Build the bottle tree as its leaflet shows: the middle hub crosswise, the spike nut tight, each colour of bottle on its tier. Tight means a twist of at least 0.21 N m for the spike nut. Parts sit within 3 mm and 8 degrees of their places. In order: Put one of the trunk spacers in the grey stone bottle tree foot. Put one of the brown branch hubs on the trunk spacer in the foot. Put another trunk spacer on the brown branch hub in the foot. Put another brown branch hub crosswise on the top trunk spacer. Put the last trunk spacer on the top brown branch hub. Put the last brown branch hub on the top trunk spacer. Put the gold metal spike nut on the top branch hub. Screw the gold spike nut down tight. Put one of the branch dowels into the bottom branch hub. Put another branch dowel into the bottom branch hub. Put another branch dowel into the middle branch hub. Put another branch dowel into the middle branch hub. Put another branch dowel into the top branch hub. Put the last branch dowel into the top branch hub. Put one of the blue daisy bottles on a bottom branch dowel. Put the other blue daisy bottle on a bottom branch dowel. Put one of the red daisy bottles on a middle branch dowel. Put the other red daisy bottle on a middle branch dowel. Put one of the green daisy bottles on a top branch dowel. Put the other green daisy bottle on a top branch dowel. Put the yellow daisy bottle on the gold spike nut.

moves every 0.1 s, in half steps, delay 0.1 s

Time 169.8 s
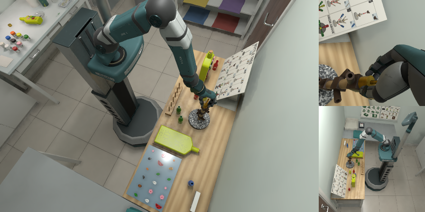C566 R548727347493597477600506497020t515529624i521564625m505564625e489593369

R497496488555598476500
R493498487551596464500
R489500491546590449500
R485502492544582437500
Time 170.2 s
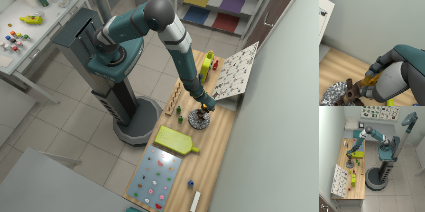C566 R548727347509597521575507435020t515528624i521562625m505564625e488594365

R484504496537566428500
R484506498531550427500
R488504499518528452500
Rt504514496i500494498
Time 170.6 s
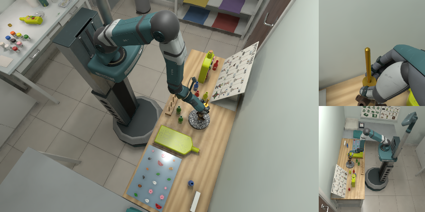C566 R548727346566570527536502407020t514528624i521563625m505565625e493604361

R496498500
hold
Rt503511497i500494498
R502496500497494512500t501505499i500497500m500499500
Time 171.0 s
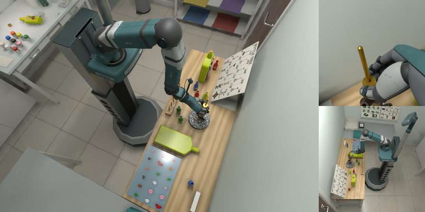C566 R547727346572564526533502406020t514529624i521563625m505565625e494607360

R504490500491486529500t500499500i500501500m500501500
R508486501482470548500t500497500i500503500m500503500
R512486499474454563500t500497500i500505500m500505500
R514488504464436566500t500496499i500506500
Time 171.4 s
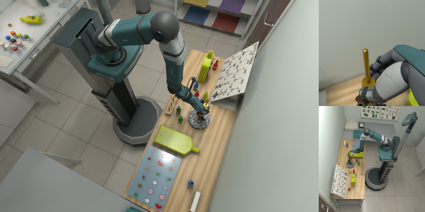C566 R548726346556578528542502409025t514525625i521565625m505566625e491600362

R513492506459420562500
R511496509452410551500t501498500
R509498511449404538500t501500500
R503500512445402524500
